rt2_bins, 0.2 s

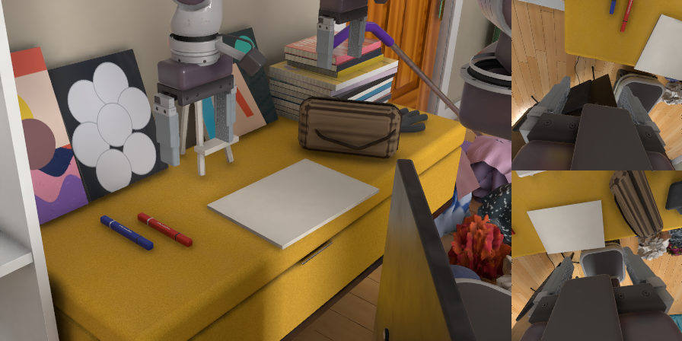R 452 -10 273, 0 0 -100, 0 -100 0, 94. L 383 440 259, 0 0 -100, 0 -100 0, 94. Camera -179 974 612, 58 -68 -46, -75 -66 2

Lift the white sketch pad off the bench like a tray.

0 128 128 128 128 128 128 0 128 128 128 128 128 128 0
